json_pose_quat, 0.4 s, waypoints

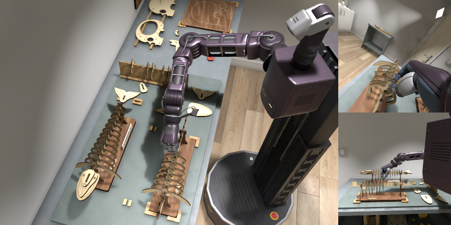R 488 68 183, -6 26 -96, 48 85 21, 0, tips 13 35 103, 14 46 105, 5 38 53, -8 36 47, -18 35 43. Base. Camera 637 659 1289, -12 -57 -81, -98 21 0
{"arm": {"position": [0.488, 0.068, 0.183], "rotation": [0.060, -0.243, -0.960, -0.123], "gripper": 0.000, "thumb": [0.013, 0.035, 0.103], "index": [0.014, 0.046, 0.105], "middle": [0.005, 0.038, 0.053], "ring": [-0.008, 0.036, 0.047], "little": [-0.018, 0.035, 0.043]}, "base": [0.000, 0.000, 0.000]}

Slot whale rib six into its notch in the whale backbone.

{"arm": {"position": [0.488, 0.068, 0.163], "rotation": [0.064, -0.233, -0.963, -0.120], "thumb": [0.016, 0.054, 0.093], "index": [0.018, 0.023, 0.093]}}
